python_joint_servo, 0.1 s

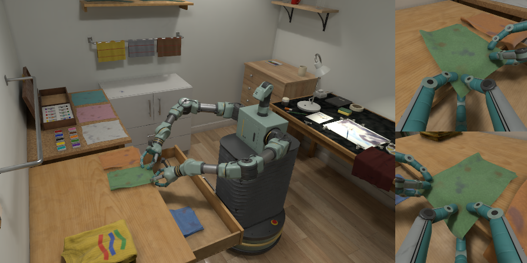R joints 98 29 -112 75 -87 20 -60, 746 -81 807, 64 56 -53, 36 -83 -43, 25, tips 0 -16 147, 17 10 147, -22 12 147. L joints 95 26 -105 75 -104 25 -49, 744 40 810, 64 -55 -53, -37 -83 42, 19, tips 0 8 147, 14 -8 147, -25 -14 146. Torso joints 139. Base. Camera 1134 1197 1822, -42 -76 -50, -89 46 4
right.servo_j([1.715, 0.513, -1.948, 1.301, -1.519, 0.345, -1.054])
right.gripper.move(0.025)
right.move_thumb(0.000, -0.016, 0.147)
right.move_index(0.017, 0.010, 0.147)
right.move_middle(-0.022, 0.012, 0.147)
left.servo_j([1.663, 0.457, -1.831, 1.305, -1.809, 0.441, -0.857])
left.gripper.move(0.019)
left.move_thumb(0.000, 0.008, 0.147)
left.move_index(0.014, -0.008, 0.147)
left.move_middle(-0.025, -0.014, 0.146)
torso.move(0.139)
base.move(0.000, 0.000, 0.000)

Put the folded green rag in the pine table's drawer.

right.servo_j([1.722, 0.520, -1.953, 1.313, -1.526, 0.345, -1.042])
right.gripper.move(0.018)
right.move_thumb(0.000, -0.010, 0.147)
right.move_index(0.012, 0.007, 0.147)
left.servo_j([1.665, 0.464, -1.832, 1.316, -1.817, 0.442, -0.848])
left.gripper.move(0.012)
left.move_thumb(0.000, 0.002, 0.147)
left.move_index(0.009, -0.005, 0.147)
